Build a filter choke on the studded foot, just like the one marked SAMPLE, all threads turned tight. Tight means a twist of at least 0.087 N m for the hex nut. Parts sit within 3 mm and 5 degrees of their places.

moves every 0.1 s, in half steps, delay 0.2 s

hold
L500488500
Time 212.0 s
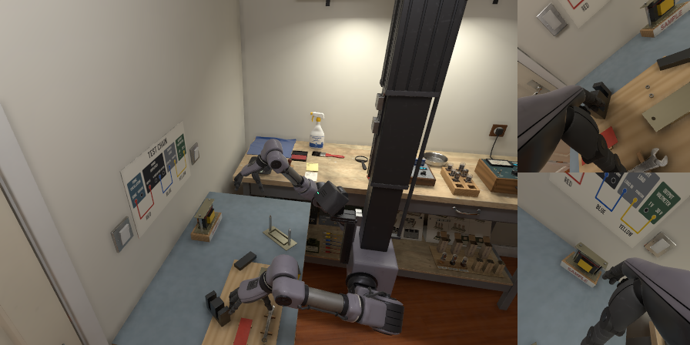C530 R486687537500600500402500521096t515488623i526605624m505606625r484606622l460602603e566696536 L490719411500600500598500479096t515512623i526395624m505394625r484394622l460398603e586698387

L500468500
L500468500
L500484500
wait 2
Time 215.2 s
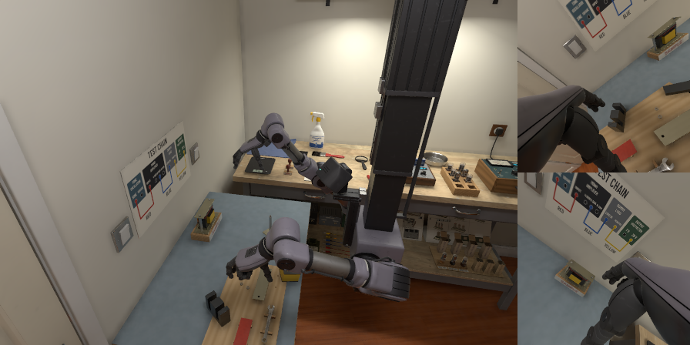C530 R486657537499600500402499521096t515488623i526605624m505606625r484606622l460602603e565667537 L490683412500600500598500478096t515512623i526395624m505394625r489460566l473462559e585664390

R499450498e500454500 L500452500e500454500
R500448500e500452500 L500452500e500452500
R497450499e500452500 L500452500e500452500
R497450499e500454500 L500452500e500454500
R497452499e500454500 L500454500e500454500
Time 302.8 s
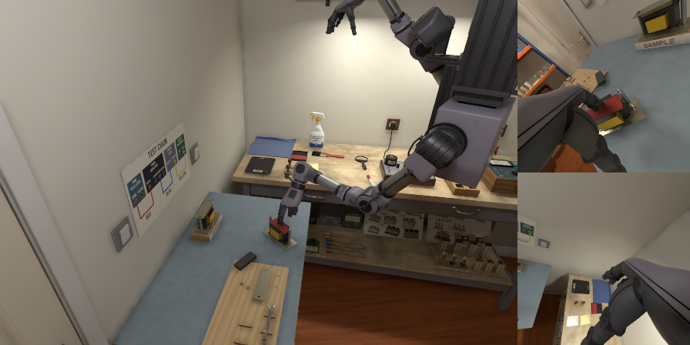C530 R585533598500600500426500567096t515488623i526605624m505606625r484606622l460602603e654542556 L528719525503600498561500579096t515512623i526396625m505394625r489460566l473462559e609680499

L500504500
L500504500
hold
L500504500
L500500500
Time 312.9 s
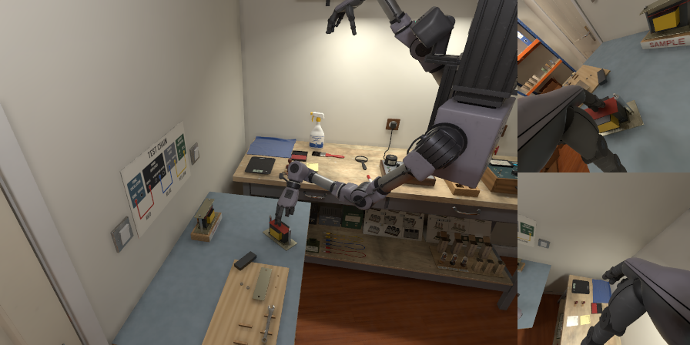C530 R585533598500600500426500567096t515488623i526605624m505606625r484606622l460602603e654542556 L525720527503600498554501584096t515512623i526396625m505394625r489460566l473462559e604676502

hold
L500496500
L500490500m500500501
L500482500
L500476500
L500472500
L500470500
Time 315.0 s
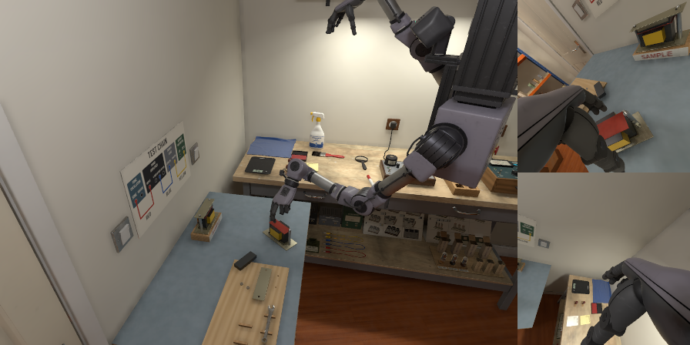C530 R585533598500600500426500567096t515488623i526605624m505606625r484606622l460602603e654542556 L518712519502600498573500569079t515501625i525408626m505406626r489460566l473462559e603680492

L467510459500538500500t500497500i499509500m500505500
L467510459500538500500t500498500i500504500m500504500
L468510461503538501500t500498500i500503500
L467510459503540501500
L467510459501540502500t500501500i500499500
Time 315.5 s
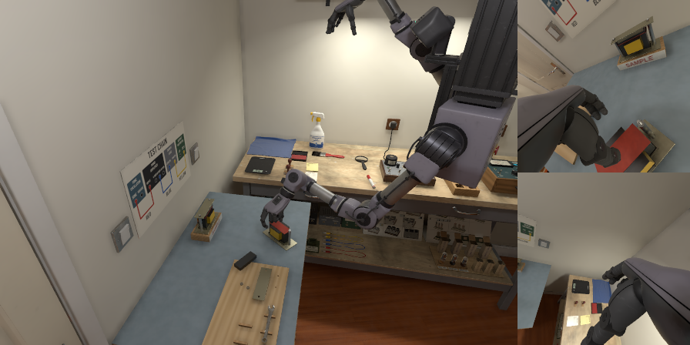C530 R585533598500600500426500567096t515488623i526605624m505606625r484606622l460602603e654542556 L510714509501600497592500539061t515492625i524416626m505417626r489460566l473462559e600683476

L467508459501540502500t500497499i500502499m500502499r500500499
L468510458503538501500t500500499i500501500m500500499r500501500
L468510461503538501500t500499500i500500499
L467510459502540499500i500499500m500499500r500500501
L468510458500538500500t500499500
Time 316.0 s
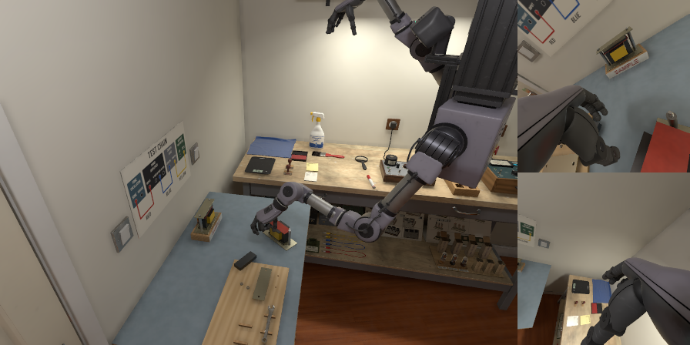C530 R585533598500600500426500567096t515488623i526605624m505606625r484606622l460602603e654542556 L501717498500600498600500504056t515489624i524418625m505419625r489460566l473462559e595682457

L467508459501538502500t500499500
L467512459503540501500i500501500
L467510459502538499500
L467510459502538499500
L467512459502540499500
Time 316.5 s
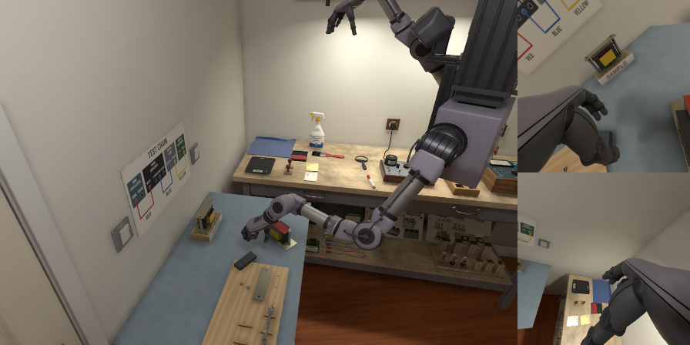C530 R585533598500600500426500567096t515488623i526605624m505606625r484606622l460602603e654542556 L492720488500600499595500468056t515489624i524417625m505418625r489460566l473462559e588675443

L468514461503540501500
L469516463501538502500
L474522469500532500500
L482524478500524500500
L493516488500514500500
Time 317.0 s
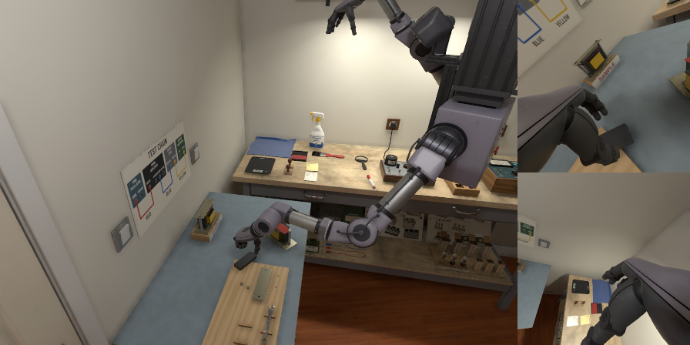C530 R585533598500600500426500567096t515488623i526605624m505606625r484606622l460602603e654542556 L484724478500600500578500438056t515489624i524418625m505418625r489460566l473462559e579666440

L497506495
hold
hold
hold
hold
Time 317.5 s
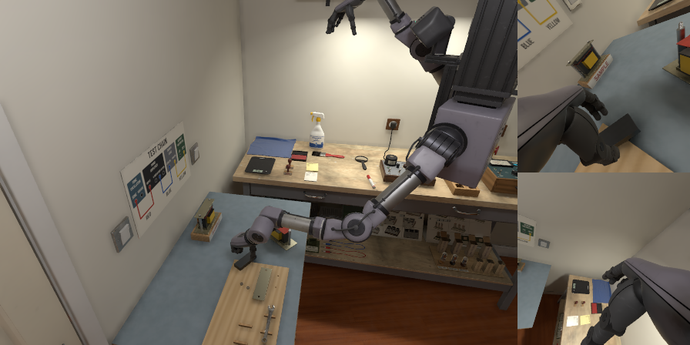C530 R585533598500600500426500567096t515488623i526605624m505606625r484606622l460602603e654542556 L482726475500600500573500431056t515489624i524418625m505418625r489460566l473462559e577665441

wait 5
L502508499
L502518499502500499500
L502528499
L500530500
L500526500
L500516500
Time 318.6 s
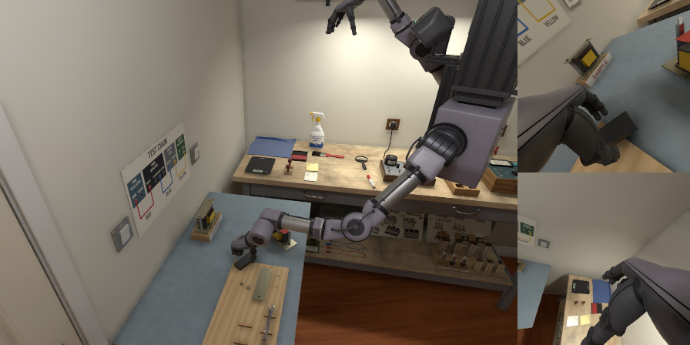C530 R585533598500600500426500567096t515488623i526605624m505606625r484606622l460602603e654542556 L482731475500600500573500432056t515489624i524418625m505418625r489460566l473462559e576665444

hold
L500504500
hold
hold
Lt500498500i500502500m500501500
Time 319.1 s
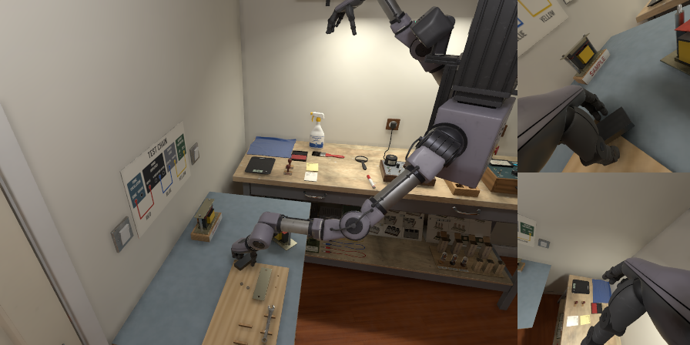C530 R585533598500600500426500567096t515488623i526605624m505606625r484606622l460602603e654542556 L482734475500600500573500431056t515489624i524418625m505418625r489460566l473462559e576665445

Lt500495500i500505500m500505500
hold
Lt500495500i500505500m500504500
Lt500496500i500505500m500504500
Lt500496500m500504500
Lt500496500i500504500m500504500
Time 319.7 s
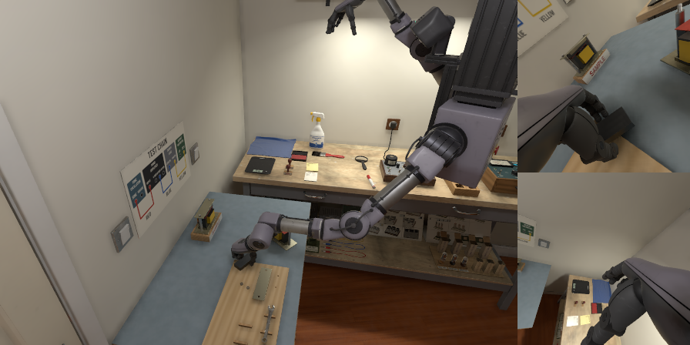C530 R585533598500600500426500567096t515488623i526605624m505606625r484606622l460602603e654542556 L482734475500600500573500431044t515483624i523424625m505423625r489460566l473462559e576665445

Lt500496500i500504500m500504500
Lt500496500i500504500m500504500
Lt500496500i500499500m500504500
Lt500496500i500499500m500499500
Lt500499500i500501500m500501500
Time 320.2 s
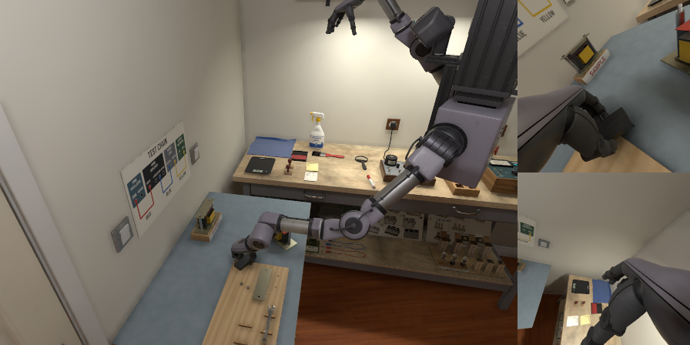C530 R585533598500600500426500567096t515488623i526605624m505606625r484606622l460602603e654542556 L482734475500600500573500431034t515477625i523428625m505428625r489460566l473462559e576665445

Lt501485496i499509498m500508497r500500498l500500499
Lt502470490i499517496m500516495r500500497l500500497
L500498500t504460483i498522494m500521492
L500494500t504462483r500500497
L500486500t505461483i498522494m500521492r500500497l500500498
L501470502i498521493l500500498
L503454505500498500500i498522493r500500497l500500498
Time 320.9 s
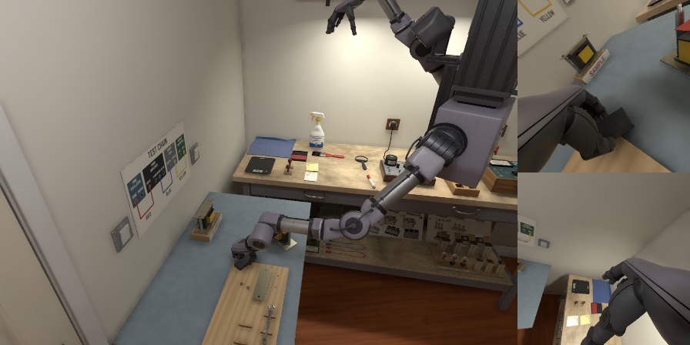C530 R585533598500600500426500567096t515488623i526605624m505606625r484606622l460602603e654542556 L483734475501600500573500431030t514474624i523430625m505429625r489460563l473462556e576666445

L511450514500486500500m500521491l500499498
L521454525500474500500
L530462531500466500500r500499497l500499498
L530470531500464500500
L529474534500462500500
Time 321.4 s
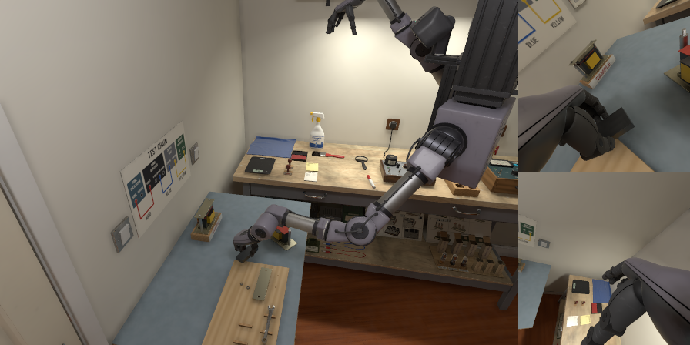C530 R585533598500600500426500567096t515488623i526605624m505606625r484606622l460602603e654542556 L487722479500600500583500444030t514474624i523430625m505430625r489460559l473461553e582669438

L531478533500462500500r500499499l500499499
L532478535500460500500
L532480535500462500500
L531480537500462500500
L533482536500462500500
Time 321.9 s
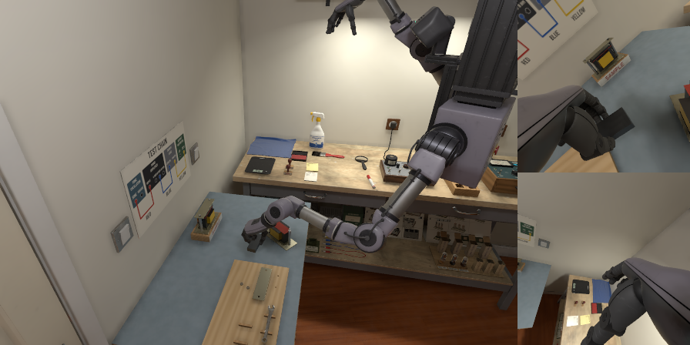C530 R585533598500600500426500567096t515488623i526605624m505606625r484606622l460602603e654542556 L494717487500600500596500472030t514474624i523430625m505430625r488458556l472460551e590676442

L530484536502462499500
L533484536501460497500
L533484536499462498500
L534484538499462498500
L531484537500462500500t506461482r500499499
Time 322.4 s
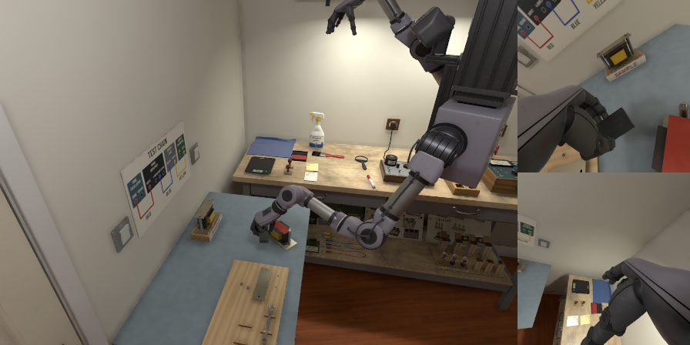C530 R585533598500600500426500567096t515488623i526605624m505606625r484606622l460602603e654542556 L504713497500600501599500511030t514474624i523430625m505430625r488458556l472460551e597683457

L531484537500462500500
L533486536499462498500
L533486536499462498500
L534488538499462498500
L533490536499462498500
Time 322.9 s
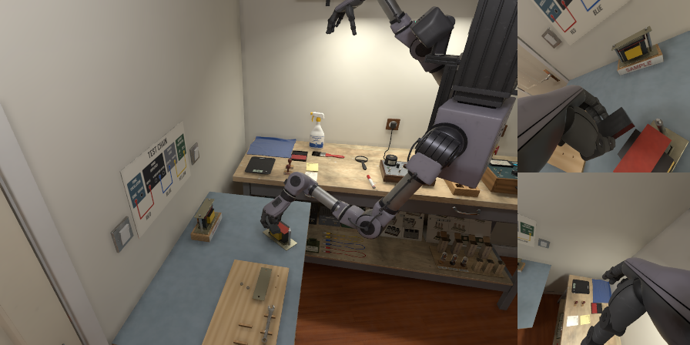C530 R585533598500600500426500567096t515488623i526605624m505606625r484606622l460602603e654542556 L513709506500600501590500544030t515474624i523430625m505430625r488457555l472460551e602684475

L528500532499470498500
L520508523499478498500
L513508513500486500500
hold
hold
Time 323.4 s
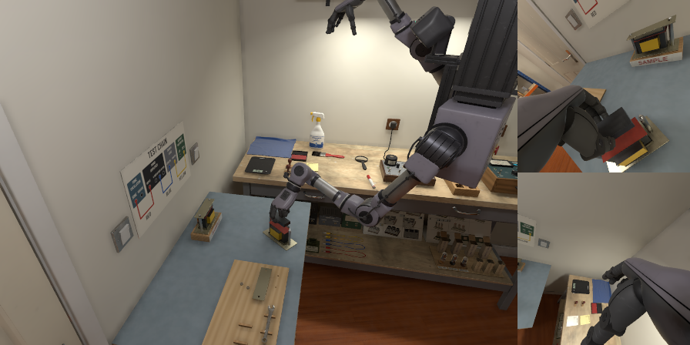C530 R585533598500600500426500567096t515488623i526605624m505606625r484606622l460602603e654542556 L519710513500600501576500565030t515474624i523430625m505430625r488457555l472460551e605683487

hold
hold
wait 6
L498500501
L497504502
L496506505
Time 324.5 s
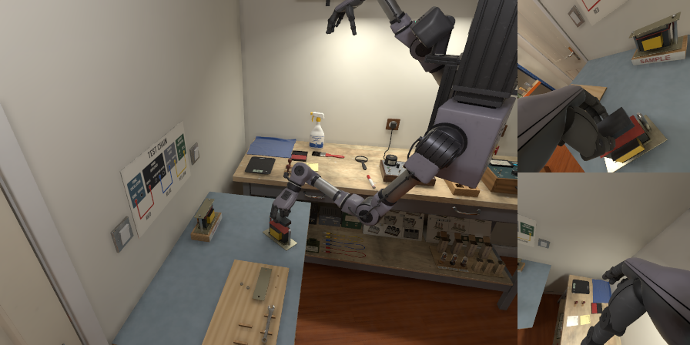C530 R585533598500600500426500567096t515488623i526605624m505606625r484606622l460602603e654542556 L519710513500600501576500565030t515474624i523430625m505430625r488457555l472460551e605683487

L498508504
L498508501
L500510500
L500508500t507461483
L500510500
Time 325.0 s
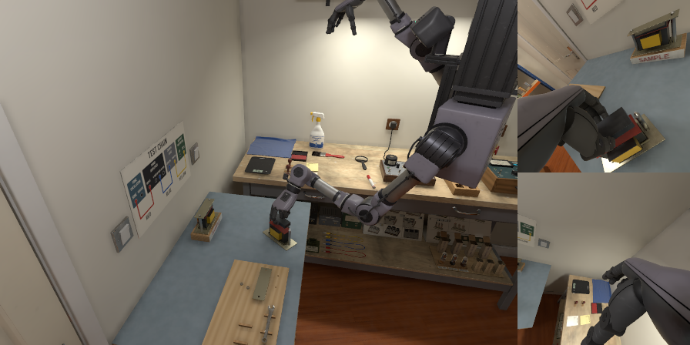C530 R585533598500600500426500567096t515488623i526605624m505606625r484606622l460602603e654542556 L519713514500600501576500565030t515474624i523430625m505430625r488457555l472460551e605683487

L500510500
L500508500
L500508500
L497508499
L498508501t503461483
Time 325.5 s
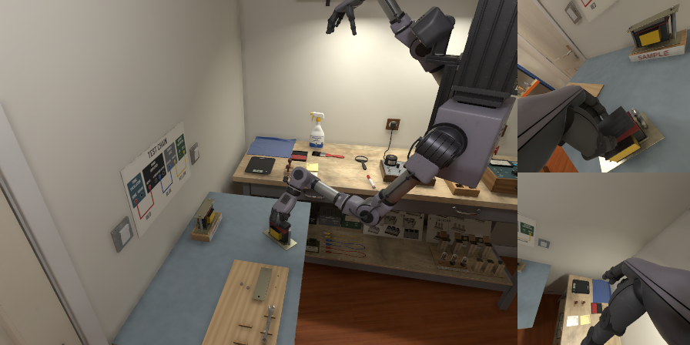C530 R585533598500600500426500567096t515488623i526605624m505606625r484606622l460602603e654542556 L519716514500600501576500565030t518475624i523430625m505431625r488457555l472460551e606683487

L498506501501500502500
L500506500
L500504500
L500502500
L500502500
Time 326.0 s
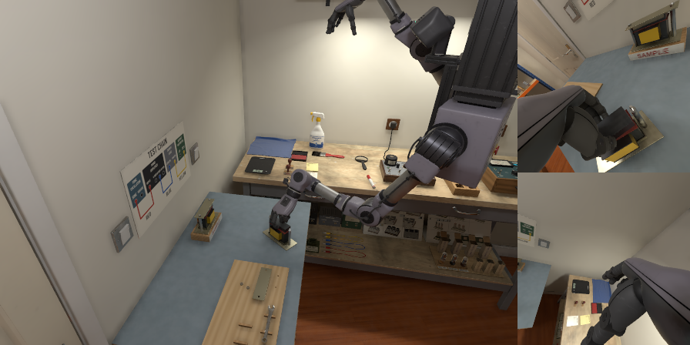C530 R585533598500600500426500567096t515488623i526605624m505606625r484606622l460602603e654542556 L519718514499600501576500565030t517475624i523430625m505430625r488457555l472460551e607684486

hold
L500502500
L500504500
L500498500
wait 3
Lt503461483
hold
L500500500t502466487i499519494m500517493
Lt501485496i499508498m500507498
Lt501500500i500499500m500501500
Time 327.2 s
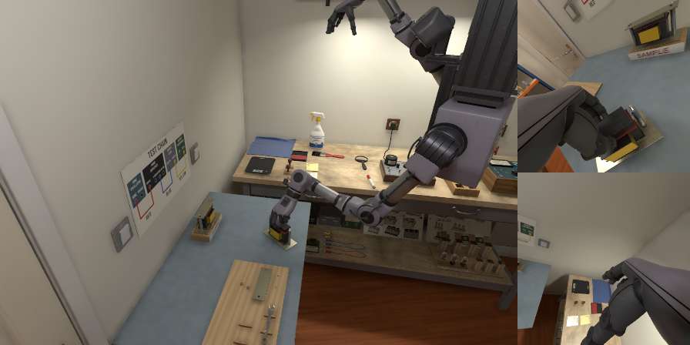C530 R585533598500600500426500567096t515488623i526605624m505606625r484606622l460602603e654542556 L519718514499600501576500565030t516475624i523430625m505430625r488457555l472460551e607684486

Lt501500500m500499500
L500500500t501500500i500499500
Lt500500499i500499500m500499500
Lt500501500i500498500m500498500
Lt499506500i501494500m500494500r500501502l500501502
Lt499510500i501492500m500491500r500502506l500501504
Lt499510500i501490500m500489500r500503507l500501504
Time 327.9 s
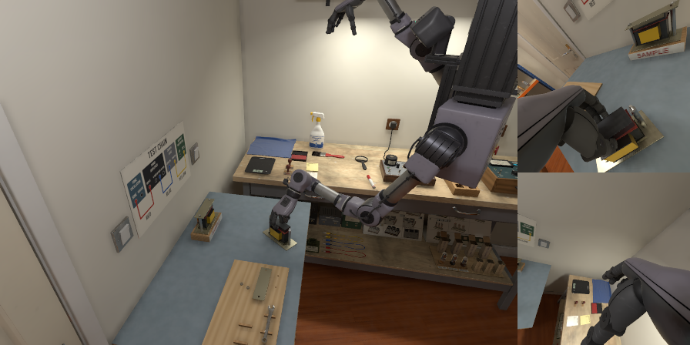C530 R585533598500600500426500567096t515488623i526605624m505606625r484606622l460602603e654542556 L519718514499600501576500565041t516480625i523424626m505425625r488458556l472461552e607684486

Lt499510500i501490500m500489500r500502506l500501505
Lm500493500r500501505l500501504
Li500497500m500497500
Li500501500m500501500l500501502
hold
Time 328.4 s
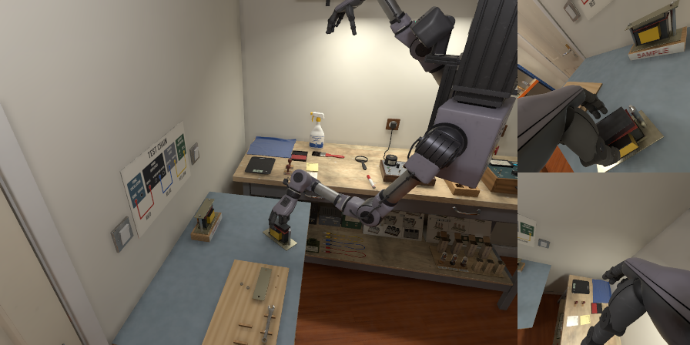C530 R585533598500600500426500567096t515488623i526605624m505606625r484606622l460602603e654542556 L519718514499600501576500565064t515492625i524413626m505413625r489460565l473462559e607684486

L500498500r500500501
hold
L500494500
L500490500
L498476497
L497462490
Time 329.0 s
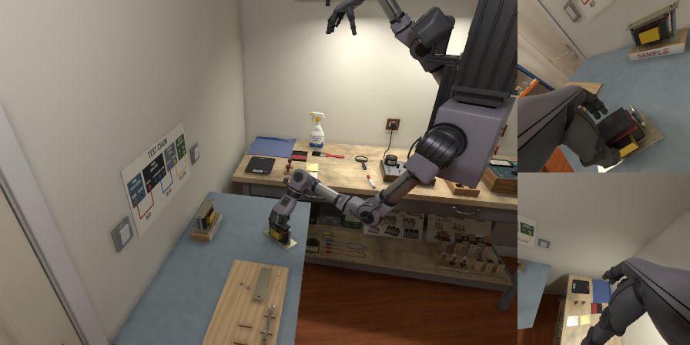C530 R585533598500600500426500567096t515488623i526605624m505606625r484606622l460602603e654542556 L519717514499600501576500565063t515492624i524415626m505414625r489460566l473463559e607684486

L489462465500510500500
L482476434499522498500
L477494414499530498500
L473506407500536500500
L473516407500538500500
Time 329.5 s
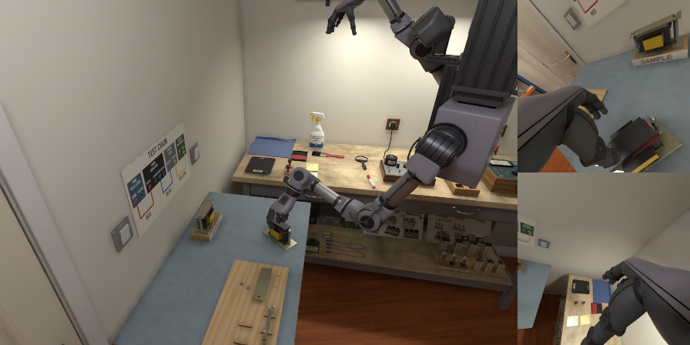C530 R585533598500600500426500567096t515488623i526605624m505606625r484606622l460602603e654542556 L516711502500600501584500555063t515492624i524415626m505414625r489460566l473463559e603685474

L475520406500538500500
L475520410500538500500
L474522409500538500500
L473522407500538500500
L474522404500538500500
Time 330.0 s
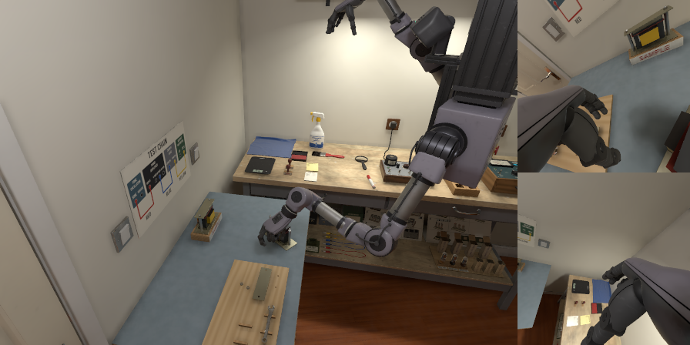C530 R585533598500600500426500567096t515488623i526605624m505606625r484606622l460602603e654542556 L508716476500600500598500519063t515492624i524415626m505414625r489460566l473463559e600680437

L474524409500536500500
L473526407501538502500
L476526416501534502500
L479526424500530500500
L485526446500522500500
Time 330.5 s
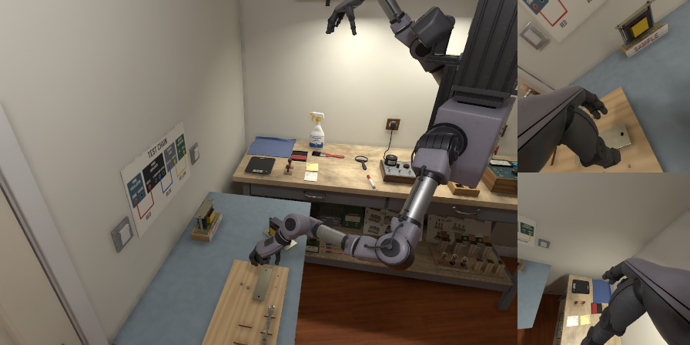C530 R585533597500600500426500567096t515488623i526605624m505606625r484606622l460602603e654542556 L502722455500600499599500489063t515492624i524415626m505414625r489460566l473463559e595659409

L490526464501514502500
L496520481501508502500
hold
hold
hold
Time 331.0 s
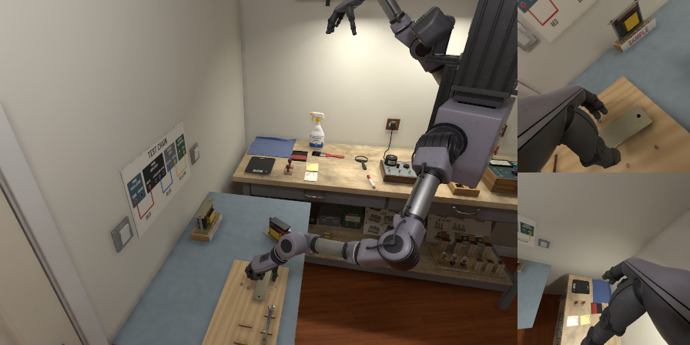C530 R585533598500600500426500567096t515488623i526605624m505606625r484606622l460602603e654542556 L499727446500600500597500477063t515492624i524415626m505414625r489460566l473463559e594655406

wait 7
L500510500
L499520498
L500528500
L500530500
L500526500
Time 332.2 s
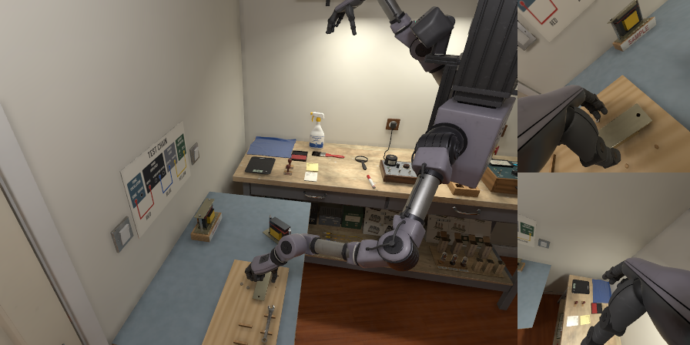C530 R585533598500600500426500567096t515488623i526605624m505606625r484606622l460602603e654542556 L499730446500600500597500477063t515492624i524415626m505414625r489460566l473463559e595659408

L500516500
L500508500
hold
hold
hold
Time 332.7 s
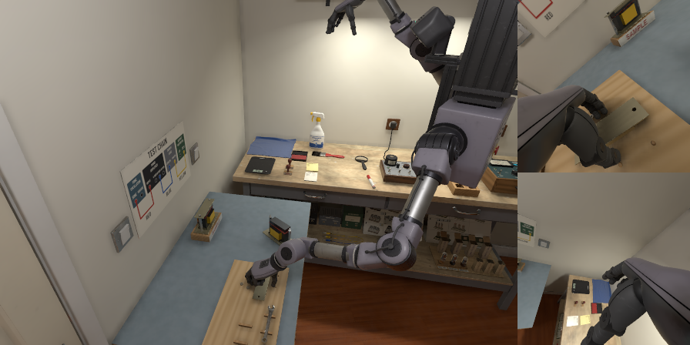C530 R585533598500600500426500567096t515488623i526605624m505606625r484606622l460602603e654542556 L499734446500600500597500477063t515492624i524415626m505415625r489460566l473463559e596662411

Lt500497500i500503500m500503500
Lt500495500i500504500m500505500
Li500504500
Lt500495500i500505500m500505500
Lm500505500
Lt500496500i500505500m500505500
Lt500496500i500505500m500505500
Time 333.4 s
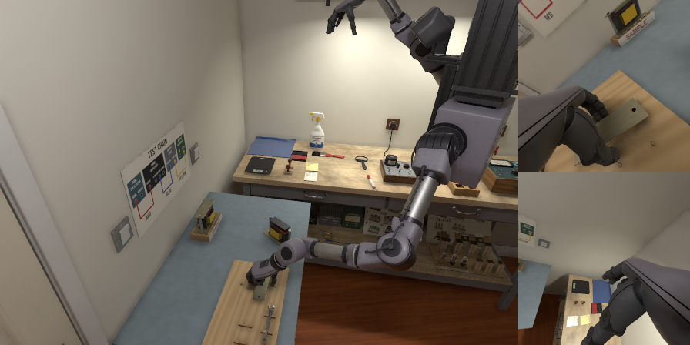C530 R585533598500600500426500567096t515488623i526605624m505606625r484606622l460602603e654542556 L499734446500600500597500477054t515489624i524419626m505421625r489460566l473463559e596662411

Lt500495500i500505500m500505500
Li500505500m500501500
Lt500495500i499506500
Lt500495500i499506500m500499500
Lt500495500i499507500
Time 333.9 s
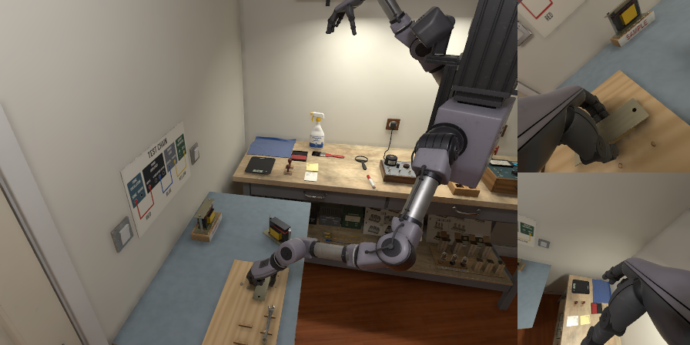C530 R585533598500600500426500567096t515488623i526605624m505606625r484606622l460602603e654542556 L499734446500600500597500477044t515484625i523425626m505424626r489460566l473463559e596662411

L502502499t500495500i500502499
Lt501495499i500505499m500503499
L502502499499500498500t501487498i499509498m500507498r500500498l500499498
Lt502480495i499514497m500510497r500500497l500500497
L500500500t502479495i499514497m500510497
L502494499t502478495i499514497r500500497l500500498
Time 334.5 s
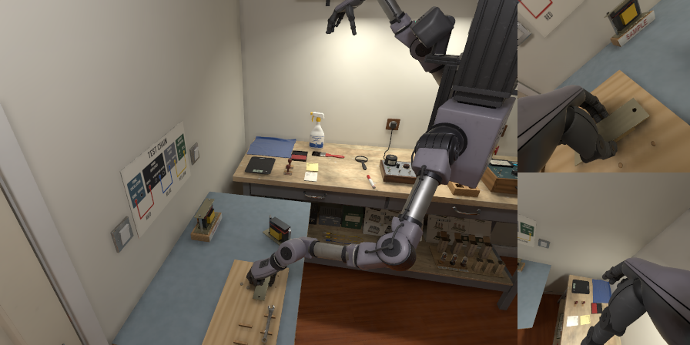C530 R585533598500600500426500567096t515488623i526605624m505606625r484606622l460602603e654542556 L499734446500600500597500477040t515480624i523426626m505426625r489460565l473462558e596662411

L502482503m500510497r500500497l500500498
L502466511500498500500i499514497l500500498
L507456531500490500500r500500497l500500498
L516454555500478500500
L522458577500470500500r500499497l500499498
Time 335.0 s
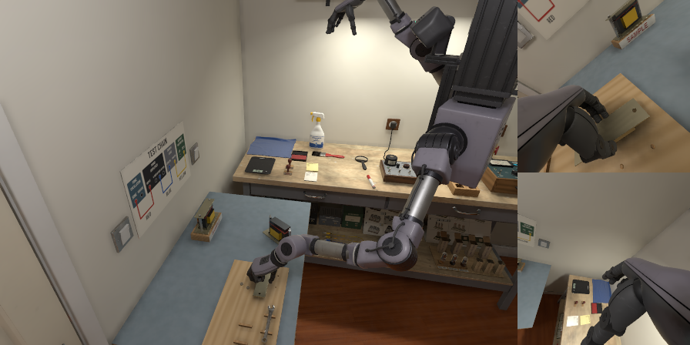C530 R585533597500600500426500567096t515488623i526605624m505606625r484606622l460602603e654542556 L500728449500600499598500480039t515480624i523427626m505426625r489460560l473463555e595659409

L524460588500466500500
L525462594500464500500
L526464596502462499500r500499498l500499498
L527466598500462500500
L526468596500462500500
